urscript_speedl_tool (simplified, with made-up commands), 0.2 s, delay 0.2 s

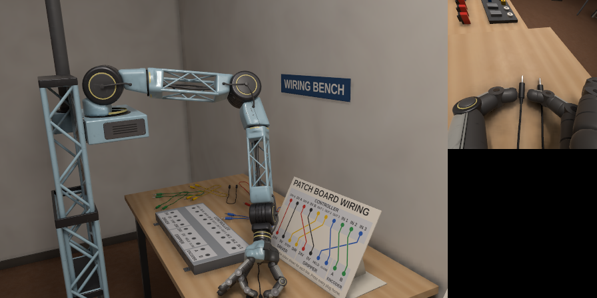R 76 755 1107, -11 68 -73, -99 -15 2, 16, tips 0 -21 157, 30 122 159, 0 18 160, -30 123 158. Base. Camera 765, -1 24 97, 100 5 0

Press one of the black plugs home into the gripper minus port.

speedl(in_tool([-0.008, -0.003, 0.006, 0.00, 0.00, 0.00]), a=5)
rq_move(235)
set_thumb([0.000, 0.012, -0.008])
set_index([0.000, -0.006, 0.004])
set_middle([0.000, -0.011, -0.006])
set_ring([0.000, -0.007, 0.006])
set_base([0.000, 0.000, 0.00])
